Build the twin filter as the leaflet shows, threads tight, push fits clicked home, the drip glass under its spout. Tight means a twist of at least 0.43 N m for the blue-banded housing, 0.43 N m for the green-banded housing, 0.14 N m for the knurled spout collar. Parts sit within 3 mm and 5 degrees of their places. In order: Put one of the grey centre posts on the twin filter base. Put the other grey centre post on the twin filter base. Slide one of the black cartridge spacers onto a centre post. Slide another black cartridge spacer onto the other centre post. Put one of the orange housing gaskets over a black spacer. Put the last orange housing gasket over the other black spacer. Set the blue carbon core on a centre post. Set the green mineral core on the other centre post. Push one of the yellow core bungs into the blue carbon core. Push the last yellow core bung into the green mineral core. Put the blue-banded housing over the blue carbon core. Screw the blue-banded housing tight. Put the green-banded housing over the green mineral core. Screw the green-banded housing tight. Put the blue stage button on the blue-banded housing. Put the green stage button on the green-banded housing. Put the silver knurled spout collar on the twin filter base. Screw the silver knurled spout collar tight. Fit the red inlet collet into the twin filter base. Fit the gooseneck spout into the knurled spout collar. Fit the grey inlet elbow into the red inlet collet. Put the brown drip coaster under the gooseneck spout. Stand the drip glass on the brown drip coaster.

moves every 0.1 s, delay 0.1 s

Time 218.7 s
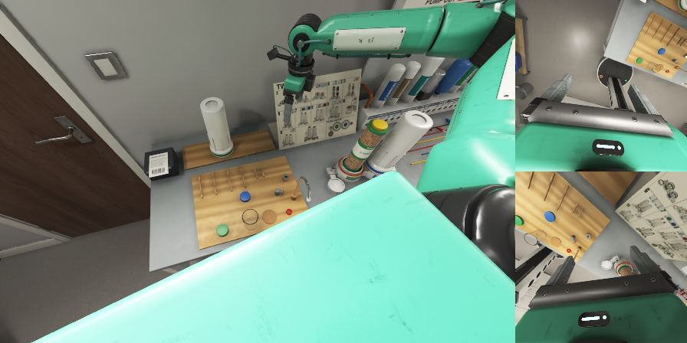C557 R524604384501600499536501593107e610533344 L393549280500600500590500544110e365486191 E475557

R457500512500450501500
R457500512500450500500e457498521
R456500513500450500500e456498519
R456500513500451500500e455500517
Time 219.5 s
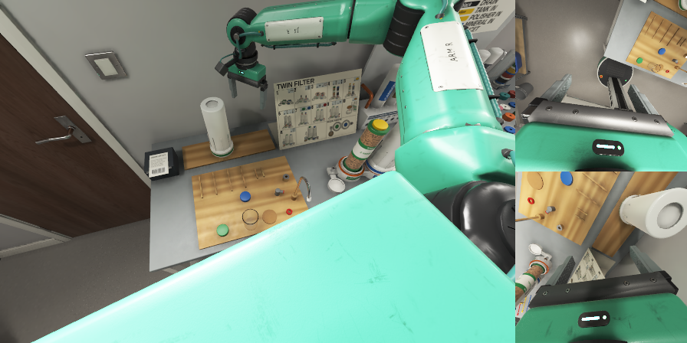C557 R486605395501600499411501546107e575533360 L393548280500600500590500544110e365487191 E475557

R451501514500451500500e447508506
R451501513500452500500e443509504
R453501513500456500500e444511501
R461502510500465501500e455510498
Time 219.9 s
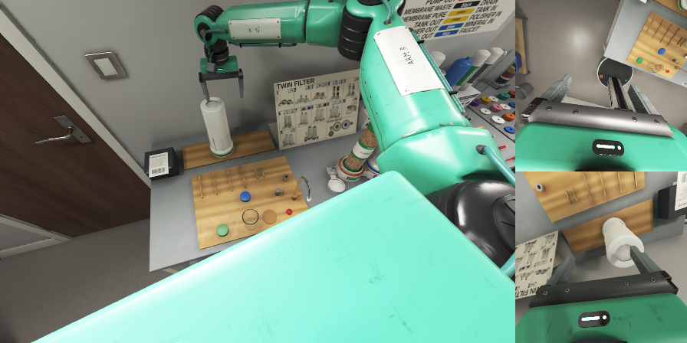C557 R465606401501600499402501478107e553536363 L393548280500600500590500544110e365487191 E475557

R471503507501474501500
R483505505501483501500
R492507503501490500500
R499507501
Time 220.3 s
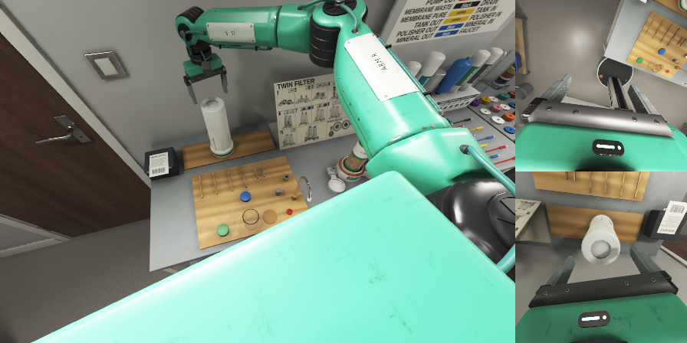C557 R454608404500600500415500447107e538540362 L393548280500600500590500544110e365487191 E475557

R501505500500499500500
hold
hold
R502500499
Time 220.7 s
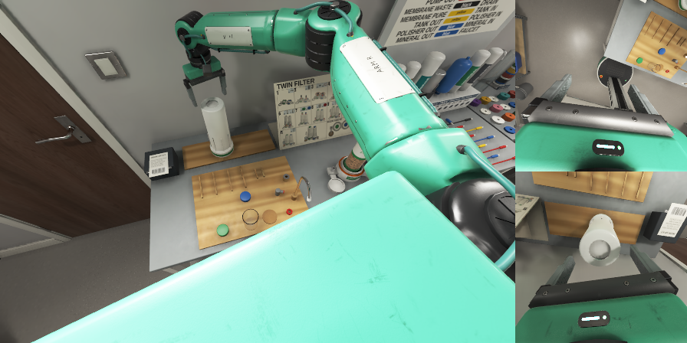C557 R453610404501600500417500445107e536541362 L393548280500600500590500544110e365487191 E475557

hold
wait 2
R502499499
R503498499
hold
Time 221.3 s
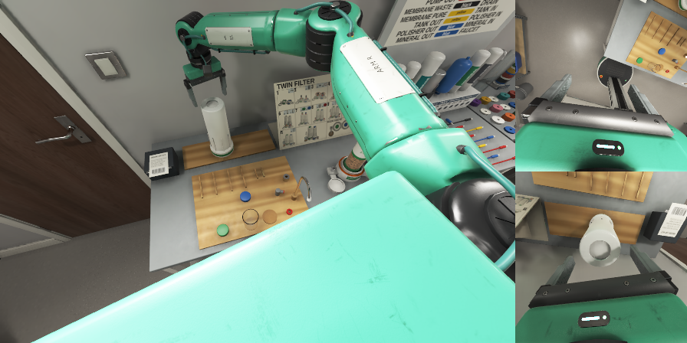C557 R453610404501600500417500445107e537541362 L393548280500600500590500544110e365487191 E475557

hold
hold
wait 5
R502506499
R502514500
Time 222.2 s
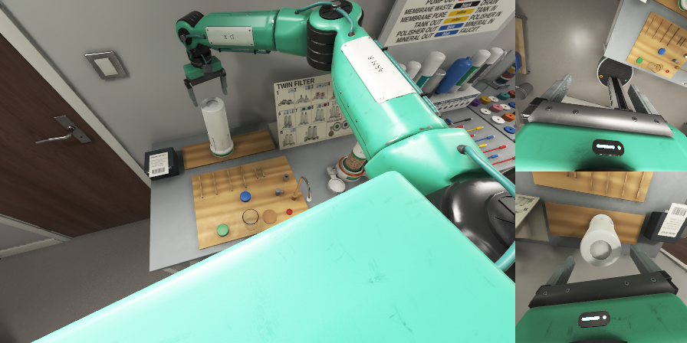C557 R454610404501600500417500445107e537541362 L393548280500600500590500544110e365487191 E475557

R502525500
R502531500
R502531499
R501525499
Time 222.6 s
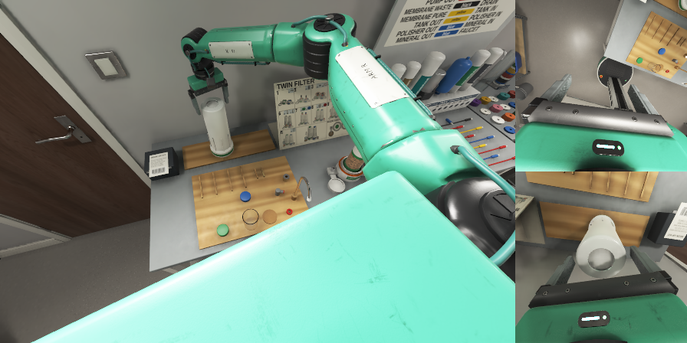C557 R454619405501600500417500445107e536546363 L393548280500600500590500544110e365487191 E475557

R501519499
R501515499
R502508499
R502502499500500500460
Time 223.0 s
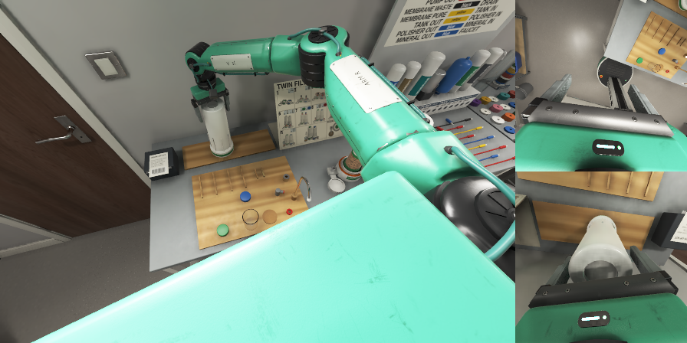C557 R454629405501600500417500445107e535551362 L393548280500600500590500544110e365487191 E475557

R501499500500500500460
R501499499500500501460
hold
hold
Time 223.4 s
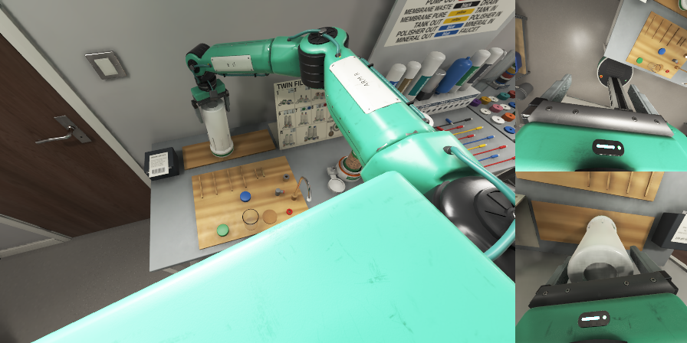C557 R454630405500600500417500445107e535552362 L393548280500600500590500544110e365487191 E475557

hold
R501499499501500500460
R501499499501500500490
R501498500500500500490
